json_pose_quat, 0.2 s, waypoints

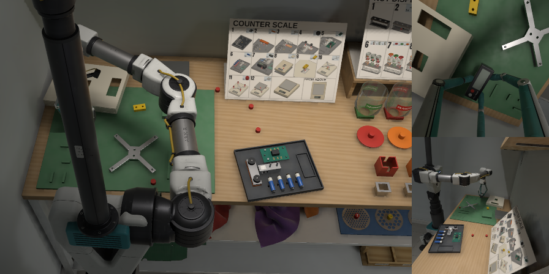R 554 201 876, 0 0 -100, -100 6 0, 45, tips 0 -25 201, 27 16 200, -25 17 200. Base. Camera -440 -217 2161, 59 -1 -81, 5 -100 5
{"arm": {"position": [0.554, 0.201, 0.876], "rotation": [0.001, -0.687, 0.726, 0.000], "gripper": 0.045, "thumb": [0.000, -0.025, 0.201], "index": [0.027, 0.016, 0.200], "middle": [-0.025, 0.017, 0.200]}, "base": [0.000, 0.000, 0.000]}

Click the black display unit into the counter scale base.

{"arm": {"position": [0.551, 0.180, 0.890], "rotation": [0.000, -0.676, 0.737, -0.001], "gripper": 0.030, "thumb": [0.000, -0.001, 0.194], "index": [0.016, -0.002, 0.195], "middle": [-0.015, -0.001, 0.196]}}
